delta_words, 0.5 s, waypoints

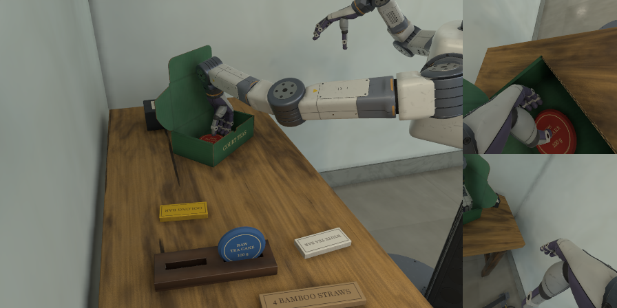R 363 329 1370, -14 99 9, -82 -17 55, 96, tips 15 -12 123, 21 106 124, 4 106 125, -13 107 122, -28 104 102. L -40 574 1118, -20 93 -32, -50 -38 -78, 54, tips 14 -12 124, 21 -81 125, 4 -82 125, -12 -82 122, -28 -84 109. Base. Camera 607, 0 51 86, 100 0 0

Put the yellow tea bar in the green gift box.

R right 0t500500500i500500500m500500500r500500500l500500500 L right 3 up 29 near 2 tipaway 0 open 6t501506500i500494500m500495500r500494500l500495500 B500500500
